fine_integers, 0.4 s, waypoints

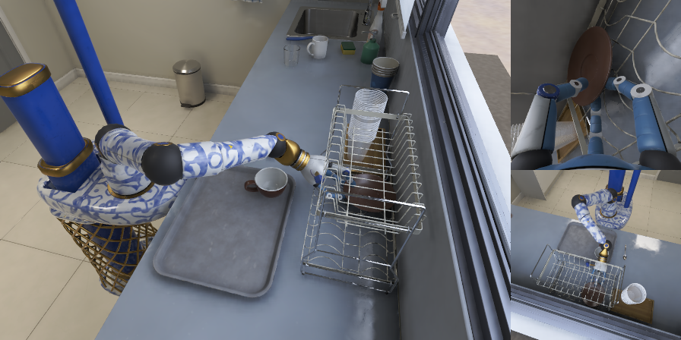R 749 78 961, 87 0 -49, -49 2 -87, 28, tips 0 -22 147, 19 11 146, -19 11 147. Camera 671 -597 1660, -20 68 -70, 97 26 -3
74914,7782,96067,-15560,15826,-9152,2751,0,-2160,14663,1895,1109,14641,-1876,1090,14679

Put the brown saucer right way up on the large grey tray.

75892,7802,96146,-15552,15817,-9155,2808,0,-2169,14666,1924,1124,14652,-1954,1099,14679
